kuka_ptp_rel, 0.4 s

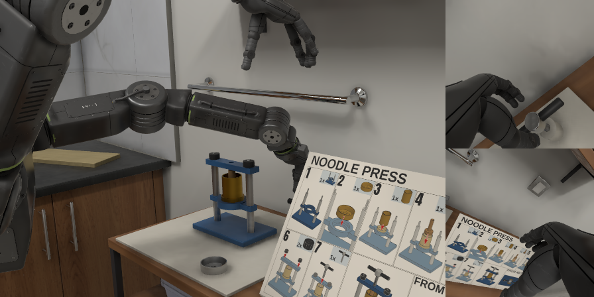R joints 157 29 -129 86 119 -71 42, 523 -159 461, 0 0 -100, 100 0 0, 81, tips 13 -10 103, 18 89 104, 3 90 105, -11 90 102, -24 88 86. L joints 100 12 -124 43 86 -56 64, 741 185 120, 0 0 -100, -90 -43 0, 48, tips 13 -9 105, 20 -70 105, 5 -70 105, -8 -33 55, -18 -33 50. Torso joints 638. Base. Camera 191 -936 515, 28 93 -22, 95 -30 -4

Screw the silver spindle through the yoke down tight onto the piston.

L: PTP_REL {A1 -0.61, A2 0.05, A3 -0.15, A4 0.11, A5 -0.45, A6 0.54, A7 0.53}
L: GRIP(40.5)
L: SET_thumb({thumb_x -0.6, thumb_y -5.5, thumb_z 0.1})
L: SET_index({index_x 0.0, index_y 5.0, index_z 0.0})
L: SET_middle({middle_x 1.0, middle_y 5.0, middle_z 0.0})
